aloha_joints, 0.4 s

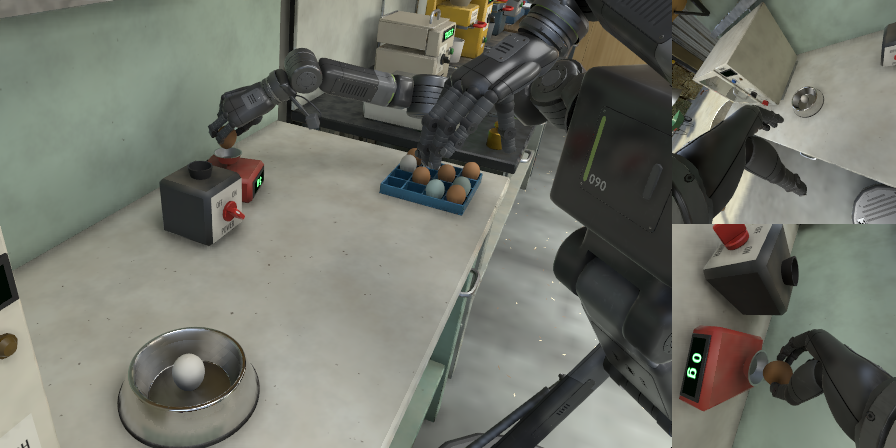R joints 38 66 -21 81 49 -53 -35, 552 -607 139, 27 -62 -74, 91 41 -1, 34, tips 15 21 125, 24 70 125, 6 71 126, -11 42 57, -22 41 52. L joints 118 23 -74 111 -95 104 -93, 379 23 362, 0 0 -100, -100 0 0, 96, tips 15 12 123, 21 -106 124, 4 -106 125, -13 -107 122, -28 -104 102. Torso joints 332. Camera 760 549 613, -33 -79 -51, -94 34 8
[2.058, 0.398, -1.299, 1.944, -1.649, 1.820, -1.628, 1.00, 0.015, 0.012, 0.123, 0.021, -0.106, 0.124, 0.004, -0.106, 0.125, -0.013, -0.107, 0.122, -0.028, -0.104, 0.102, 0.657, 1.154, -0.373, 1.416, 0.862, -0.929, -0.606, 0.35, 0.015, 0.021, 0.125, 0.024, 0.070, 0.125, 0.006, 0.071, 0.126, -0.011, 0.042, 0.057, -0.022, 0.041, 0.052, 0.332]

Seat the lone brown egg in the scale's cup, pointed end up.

[2.059, 0.398, -1.298, 1.945, -1.649, 1.821, -1.628, 1.00, 0.015, 0.012, 0.123, 0.021, -0.106, 0.124, 0.004, -0.106, 0.125, -0.013, -0.107, 0.122, -0.028, -0.104, 0.102, 0.724, 1.105, -0.380, 1.285, 1.012, -1.005, -0.705, 0.20, 0.015, 0.029, 0.124, 0.023, 0.067, 0.124, 0.006, 0.066, 0.124, -0.011, 0.042, 0.057, -0.021, 0.041, 0.053, 0.332]
